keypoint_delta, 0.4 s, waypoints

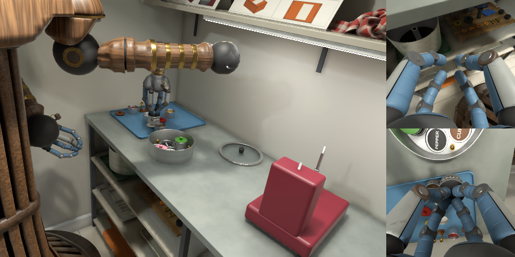R -121 526 1294, -1 100 1, -95 -1 31, 9, tips 0 -13 178, 17 1 179, -1 15 178, -12 0 178. L -472 732 1217, 84 49 23, 52 -60 -61, 29, tips 0 25 178, 24 0 178, 0 -24 178, -24 0 178. Base. Camera 1495, 5 42 91, 99 -12 0

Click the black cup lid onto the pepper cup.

R574508436493500499512500498t500512493i480500489m501482489r517500489 L500500500503497497498503502i500500500m500500500r500500500 B500500500
